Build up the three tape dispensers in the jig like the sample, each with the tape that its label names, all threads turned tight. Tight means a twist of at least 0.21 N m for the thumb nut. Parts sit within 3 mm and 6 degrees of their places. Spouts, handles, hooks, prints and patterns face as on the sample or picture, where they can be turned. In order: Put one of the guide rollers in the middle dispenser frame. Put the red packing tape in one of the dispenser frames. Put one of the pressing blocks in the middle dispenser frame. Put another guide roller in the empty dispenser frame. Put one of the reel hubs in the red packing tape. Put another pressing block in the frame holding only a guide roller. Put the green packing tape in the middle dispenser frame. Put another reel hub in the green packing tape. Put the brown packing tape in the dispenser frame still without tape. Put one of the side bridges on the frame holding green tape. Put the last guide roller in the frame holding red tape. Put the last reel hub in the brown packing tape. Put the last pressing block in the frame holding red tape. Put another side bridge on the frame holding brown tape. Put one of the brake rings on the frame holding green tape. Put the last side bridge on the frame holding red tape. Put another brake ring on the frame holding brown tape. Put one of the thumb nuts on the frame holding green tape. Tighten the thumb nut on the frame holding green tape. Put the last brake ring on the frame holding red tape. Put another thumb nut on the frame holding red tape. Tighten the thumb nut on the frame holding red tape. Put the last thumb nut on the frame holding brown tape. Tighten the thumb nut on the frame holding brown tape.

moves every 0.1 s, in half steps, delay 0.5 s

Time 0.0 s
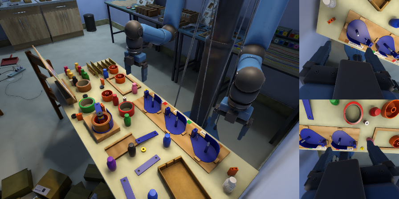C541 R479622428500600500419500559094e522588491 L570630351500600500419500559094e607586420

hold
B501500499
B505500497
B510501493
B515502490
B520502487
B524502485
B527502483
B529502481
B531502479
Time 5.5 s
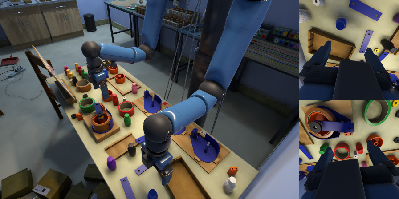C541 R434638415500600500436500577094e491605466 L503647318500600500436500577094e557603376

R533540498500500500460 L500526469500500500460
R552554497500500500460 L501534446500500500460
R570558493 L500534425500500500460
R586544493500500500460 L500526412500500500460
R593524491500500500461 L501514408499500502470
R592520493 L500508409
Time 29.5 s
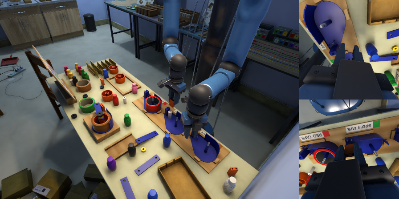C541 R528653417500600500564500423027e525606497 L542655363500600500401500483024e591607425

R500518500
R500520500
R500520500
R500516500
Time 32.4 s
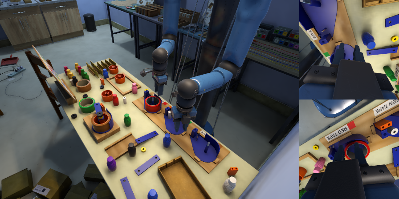C541 R509655438500600499538499408029e526607517 L532656372500600499401500483028e590607426

R428500578502522501500 L423498568
R426500576503520503500 L423500568
R425502578503520503500 L423500568
R425502578502522501500 L421498570
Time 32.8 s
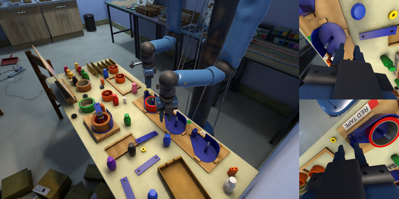C541 R491655457501600499519499402029e533606525 L513656389500600499401500483028e585607424

R425502578502522501500 L423498571
R425502578502520501500 L424500570
R425502578502520501500 L423502568
R425502578502522501500 L423502568
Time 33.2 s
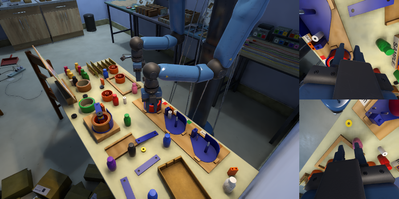C541 R475655474501600499503499400029e539606521 L496656405500600499401500483028e573605423

R425502578502524501500 L425504568
R425502578502524501500 L431510565
R425504578502524501500 L446514549
R426506576502524501500 L466516532
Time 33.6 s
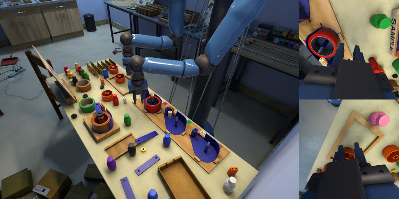C541 R461655489500600500488500401029e535607514 L481656418500600499401500483028e559601426

R427508575502528501500 L484512513502500501500
R433510569502530501500
R454512550502524501500
R475512526500518500500 L502498501
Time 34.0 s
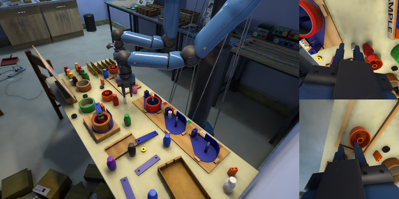C541 R443656509500600499469499405029e522607511 L463658435500600499401500483028e542591431

R490506510500510500500 L502498501
hold
R500500500
hold
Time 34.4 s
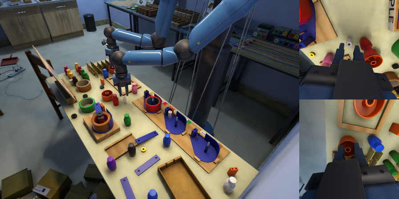C541 R427658525500600499449500414029e506606514 L458660439500600500401500483028e536587433

R500502500 L500504500
R500512500 L500522500
R502524501 L498540499
R503538500 L498548499
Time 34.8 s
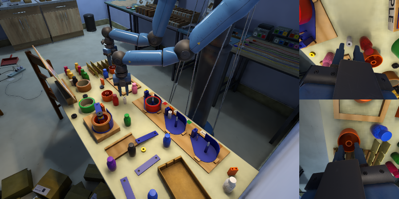C541 R424660529500600499442500418029e503605515 L458660440500600500401500483028e536587433

R501546498 L500544500
R500540500 L500526500
R500528500
R502514501
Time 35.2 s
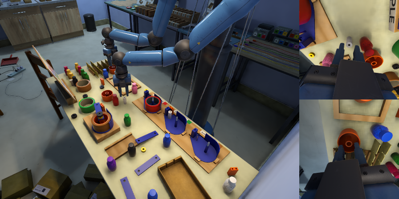C541 R424660529500600500442500418029e503605515 L458661440500600500401500483028e536587433

hold
hold
R500500500502500501471 L500500500500500500472
hold
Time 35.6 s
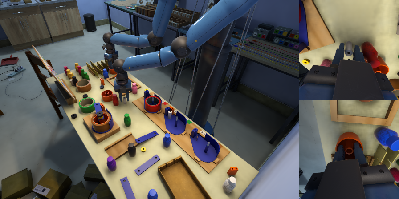C541 R424669529500600500442500418029e503605515 L458671439500600500401500483028e532584433

hold
R500498500
hold
hold
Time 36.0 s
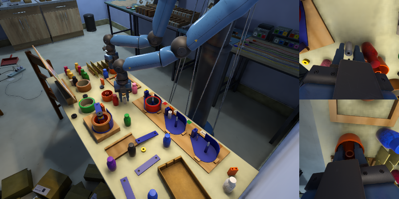C541 R424672529500600500442500418029e503605515 L458671439500600500401500483028e532584433

hold
hold
L503478500
L504452498500498500500
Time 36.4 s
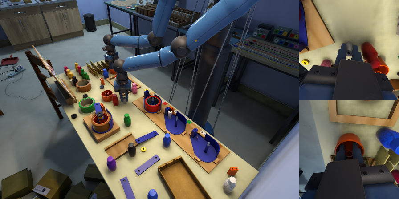C541 R424672529499600500442500418021e503605515 L458671439500600500401500483019e532583433

L513430490500496500500
L525416482500494500500
L546422470500492497500
L561440457500490497500
L575462448501488498500
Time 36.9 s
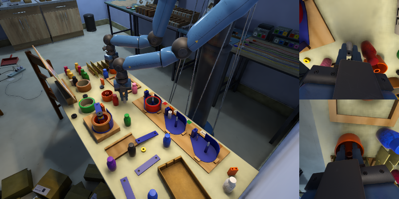C541 R424672529500600500442500418020e503605515 L458668439500600500401500483017e533585433

L583480441500488500500
L585494441498490499500
L587500439500490497500
L585502438500490497500
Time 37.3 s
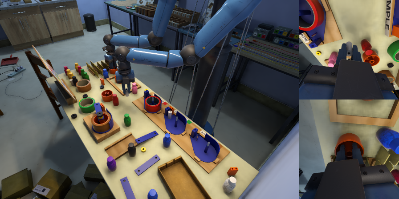C541 R424672529499600500442500418020e503605515 L465651434500600500402500478017e543592431

L584502440498490499500
L584500442498490499500
L585500441498490499500
L584502440500490500500
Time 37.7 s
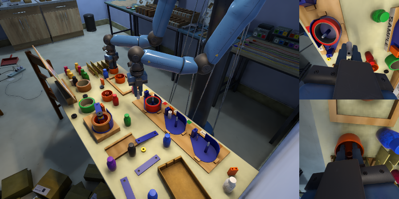C541 R424672529499600500442500418020e503605515 L483647422499600500405499470017e560601427

L584502440500490500500
L583502441498490499500
L583502441498490499500
L583502441498490499500
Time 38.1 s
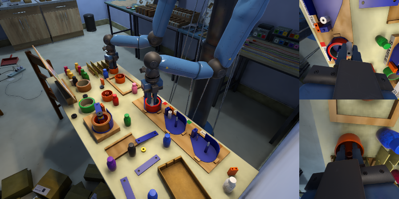C541 R424672529499600500442500418020e503605515 L501647409500600500407500463017e576606425

L584504440500490497500
L584506440500490497500
L584508440498490499500
L583514441498488499500
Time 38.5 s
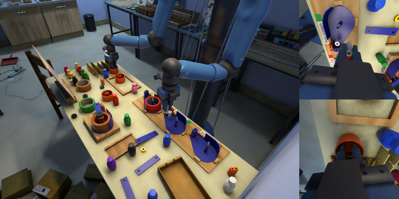C541 R424672529499600500442500418020e503605515 L520647395499600500410500456017e590607427

L574516445498488499500
L554520459498490499500
L533520476498492499500
L516514487
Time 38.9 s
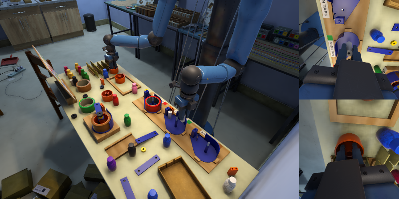C541 R424672529499600500442500418020e503605515 L538648382500600501414500449017e597607431

L508508494500498500500
hold
L501500498
hold
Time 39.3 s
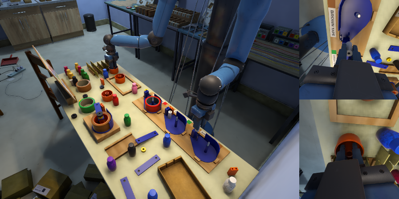C541 R424672529499600500442500418020e503605515 L552652372500600500419500442017e599607436

hold
R500476500 L500520500
R500452500 L500538500
R501438498 L500534500
R504432495500502497500 L500522500
R514438480500504497500 L500526500
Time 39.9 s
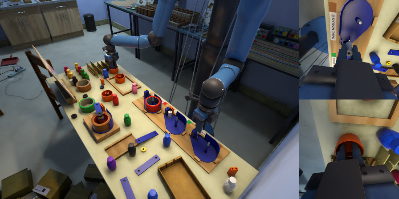C541 R424672529499600500442500418020e503605515 L554654371500600500420500441017e599607436

R529450462500504500500 L500538500
R547464440500506500500 L500538500
R557472425498506499500 L503530500
R562480419498506499500 L503516500
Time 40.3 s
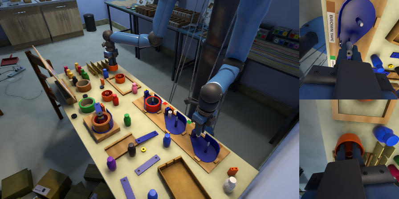C541 R424665529499600500442500418020e504605515 L554659371500600500420501441017e599607436

R562486419500506500500
R562492419500506500500
R563494417498506499500
R565496416
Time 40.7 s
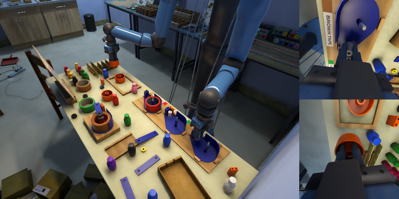C541 R430652521499600501439500420020e509606513 L554667371500600500420501441017e599607437

R562498416498504499500
R562498416498506499500
R563500417498506499500
R563502417498506499500
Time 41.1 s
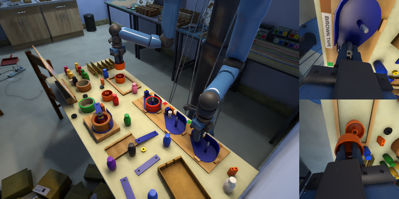C541 R444648503499600501436500423020e522607511 L554668371500600500420500441017e599607437

R562500416498506499500
R562500416498504499500
R563502415498504499500
R563502415498506499500
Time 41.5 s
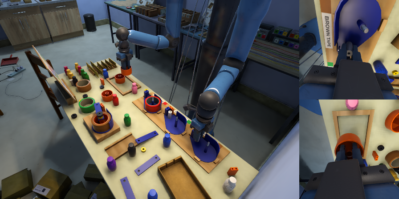C541 R458647485500600501433500426020e530607513 L554668371500600500420500441017e599607437

R562502416498506499500
R562502416498506499500
R563504415498506499500
R563504415498506499500
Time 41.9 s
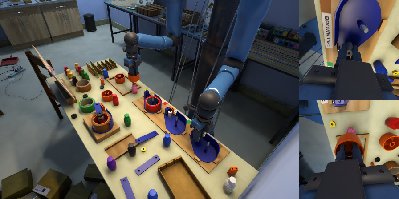C541 R470647469500600501430500428020e531607517 L554668371500600500420500441017e599607437

R559504419498506499500
R545504439498506499500
R528504460
R515504476500504500500
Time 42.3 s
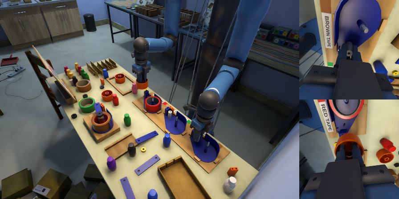C541 R486647449500600501427500432020e527607514 L554668371500600500420500441017e599607437

R507502488
R504502495
hold
hold
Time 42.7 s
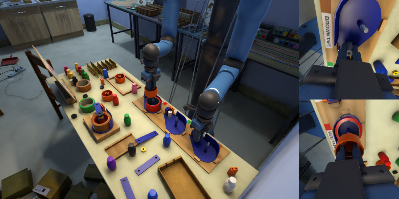C541 R498648433500600500424500435020e523607506 L554668371500600500420500441017e599607437

hold
L500502500500500500510
L500502500500500500507
hold
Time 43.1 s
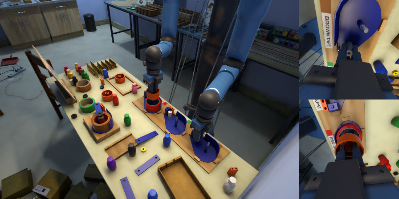C541 R500649429500600500423500436020e522607504 L554668371500600500420500441017e599607437

hold
R498506499 L500488500
R500516500 L500466500
R499526502 L501450498500502500500
R499534502 L505446494500506500500
R500532500 L519452477500514500517
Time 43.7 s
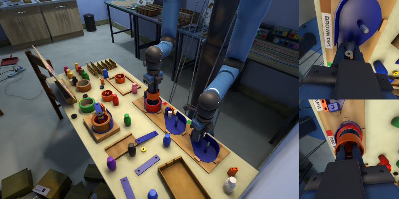C541 R500649429500600500423500436020e522607504 L554669371500600500420500441027e599607437

R502522501 L537464453500524500500
R500520500 L551474433500530500500
R501526498 L558486424501530498500
R501536498 L562496419500530497500
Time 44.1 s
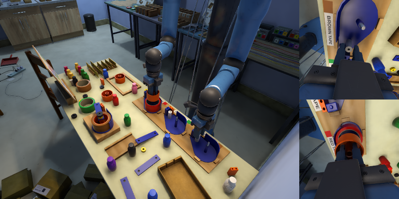C541 R500652429500600501423500436020e523607504 L554662371500600500419500441024e599607437

R500550500 L563500417498530499500
R502552501 L562508419500532500500
R502538501 L558518421500532500500
R500524500 L547526437498528499500
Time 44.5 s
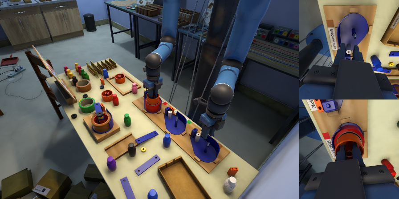C541 R500658429500600500423500436020e523607505 L560654364499600500412499452024e596607433

L529532462498522499500
L513526482498514499500
L504512493
hold
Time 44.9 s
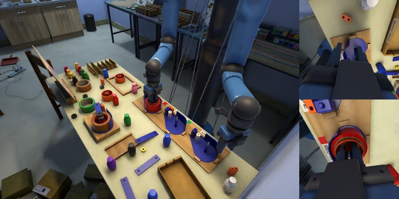C541 R500667429500600500423500436020e523607505 L575654344499600501403500477041e592607421

hold
hold
hold
R500508503500500500510
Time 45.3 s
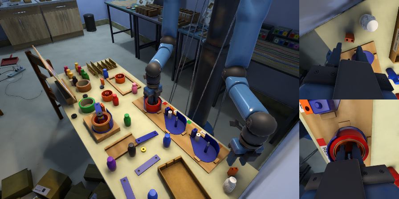C541 R500669429500600500423500436020e523607505 L583660334499600500400499494041e592606413

R500508503500500500508
hold
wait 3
R500494500 L500502500
R500476500 L500520500500498500500
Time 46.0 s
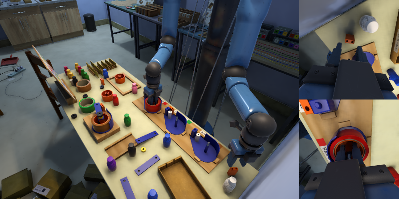C541 R500669429500600500423500436020e523607505 L583660334500600500400500494041e592606413

R500454500 L500538500500496500500
R500434500 L500546500
R498428499 L500544500500500500460
R486444498 L500526500
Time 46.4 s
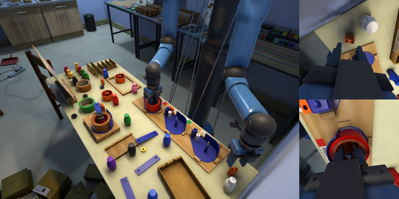C541 R500671429500600501423500436028e523607506 L583660334500600500400500494041e592606413

R467466502
R437480505
R411488504
R397494505
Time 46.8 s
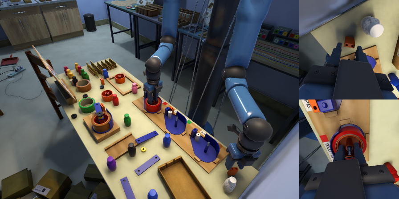C541 R500661429500600500423500436028e523607506 L583667334500600500400500492041e592606413

R394496506500500500500
R392496504
R392498504
R394500506
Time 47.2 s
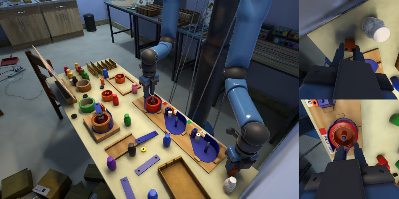C541 R493652430500600500423500436028e521607503 L583671334500600500400500493027e592606413

R394500506
R394502506
R394504506
R394506506
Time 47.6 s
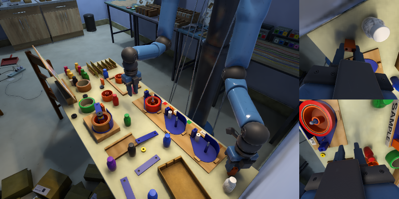C541 R472651431501600500423501436028e514606496 L583671334500600500400500493027e592606413

R395510504
R398518504
R405526505
R432532503
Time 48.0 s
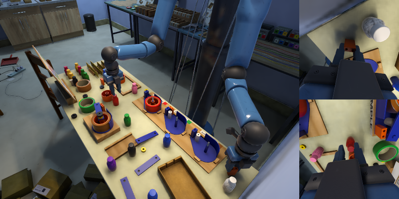C541 R446651432501600500423501436028e502601488 L583671334500600500400500493027e592606413

R463532501
R486520498
R497506500
hold
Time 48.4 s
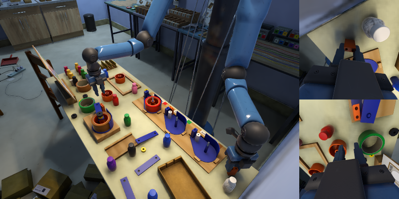C541 R423654433501600500423501436028e486593481 L583671334500600500400500493027e592606413

hold
R500522503
R499546504
R497552503
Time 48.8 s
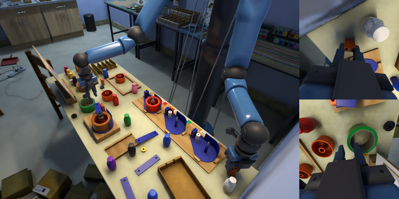C541 R412660434501600500423501436028e477587478 L582671334500600500400500493027e592606413

R500546500
R500528500
hold
R500498500
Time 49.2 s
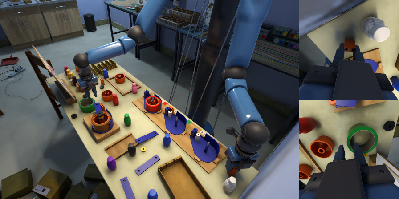C541 R412662434500600500423500436028e477587478 L583671334500600500400500493027e592606413

R502498501500500500472
hold
hold
hold
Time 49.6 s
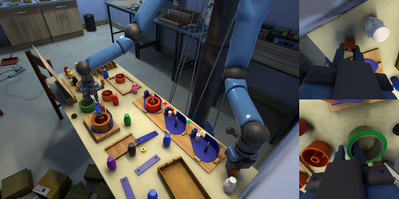C541 R412672434500600500423500436028e473583476 L582671334500600500400500493027e592606413

hold
hold
hold
hold
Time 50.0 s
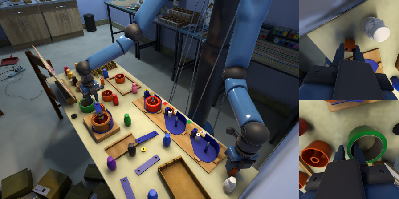C541 R412672434500600500423500436028e473583476 L583671334500600500400500493027e592606413

hold
hold
hold
hold
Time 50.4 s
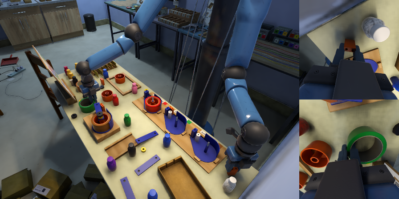C541 R412672434500600500423500436011e473583476 L583671334500600500400500493027e592606413

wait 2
R502476501500498500500
R503452500500496500500
R507428498500494500500
R514412496500490500500
R525414492500486500500
R539428488500482500500
R554456482501478498500
R569480477501474498500
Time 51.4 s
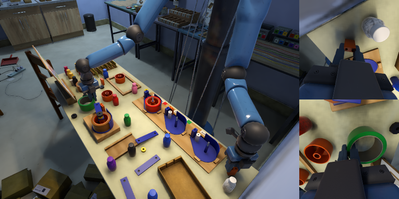C541 R412667434500600500424500435011e476586478 L582671334500600500400500493027e592606413

R581494471500472500500
R592498467498472499500
R595500467498472499500
R595500467500472500500
